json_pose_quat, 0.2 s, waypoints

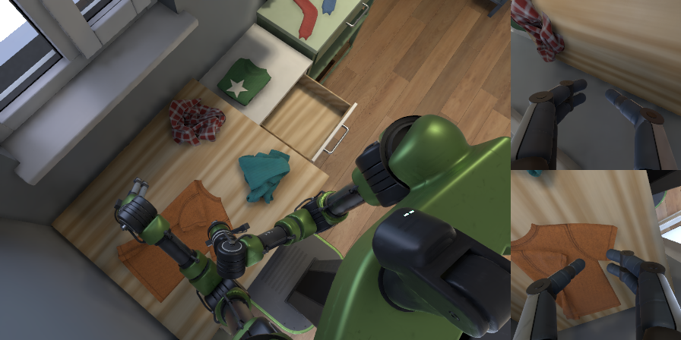R 311 94 888, 1 2 -100, -91 42 0, 30, tips 0 -24 145, 12 23 147, -12 23 147. L 635 142 915, 55 -45 -70, 12 88 -46, 27, tips 0 22 145, 12 -21 147, -12 -22 147. Base. Camera 210 106 1918, 15 -24 -96, -79 -61 3
{"right": {"position": [0.311, 0.094, 0.888], "rotation": [0.009, -0.540, 0.842, 0.004], "gripper": 0.030, "thumb": [0.000, -0.024, 0.145], "index": [0.012, 0.023, 0.147], "middle": [-0.012, 0.023, 0.147]}, "left": {"position": [0.635, 0.142, 0.915], "rotation": [0.297, -0.014, 0.922, -0.248], "gripper": 0.027, "thumb": [0.000, 0.022, 0.145], "index": [0.012, -0.021, 0.147], "middle": [-0.012, -0.022, 0.147]}, "base": [0.000, 0.000, 0.000]}

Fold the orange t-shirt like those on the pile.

{"right": {"position": [0.308, 0.096, 0.886], "rotation": [0.009, -0.539, 0.842, 0.004], "index": [0.012, 0.024, 0.146]}, "left": {"position": [0.624, 0.162, 0.898], "rotation": [0.254, 0.057, 0.945, -0.198], "thumb": [0.000, 0.023, 0.145], "middle": [-0.012, -0.021, 0.147]}}
